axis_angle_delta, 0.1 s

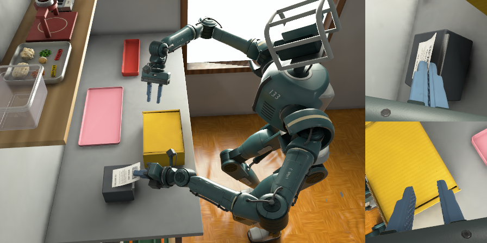R 557 -110 178, 17 51 -84, 95 -30 1, 31. L 632 207 110, 80 -42 -42, -47 0 -89, 0. Base. Camera 530 865 1117, -6 -67 -74, -100 9 0

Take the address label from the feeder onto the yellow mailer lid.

right position: 0.0 0.0 0.0
left position: -0.6 0.0 2.1; rotation: 0.93 0.31 -0.21 0.2; gripper: 0.0
base: 0.0 0.0 0.0
